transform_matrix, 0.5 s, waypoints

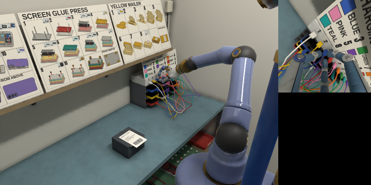R 631 -356 204, 83 -2 -56, 26 -88 40, 18, tips 0 -18 146, 15 8 146, -15 8 146. Base. Camera -129 725 759, 59 -67 -45, -75 -66 0
matrix: 0.503 0.256 0.826 0.631 0.476 -0.879 -0.018 -0.356 0.721 0.402 -0.564 0.204; gripper: 0.018; thumb: 0.000 -0.018 0.146; index: 0.015 0.008 0.146; middle: -0.015 0.008 0.146
base: 0.000 0.000 0.000

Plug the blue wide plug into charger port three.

matrix: 0.557 0.329 0.762 0.642 0.503 -0.864 0.005 -0.330 0.661 0.381 -0.647 0.186; gripper: 0.008; thumb: 0.000 -0.012 0.147; index: 0.010 0.005 0.147; middle: -0.010 0.005 0.147
